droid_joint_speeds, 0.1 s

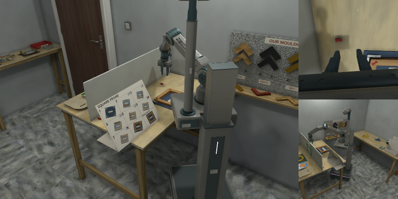R joints -33 59 -25 72 27 54 36, 660 204 113, 0 0 -100, -55 -83 0, 38. Torso joints 599. Base. Camera -1271 412 972, 87 -3 -50, -6 -100 -4

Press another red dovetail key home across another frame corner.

[0.05, 0.44, 0.07, -0.49, 0.03, 0.00, 0.14, 0.65, 0.002, 0.000, 0.000, 0.00]
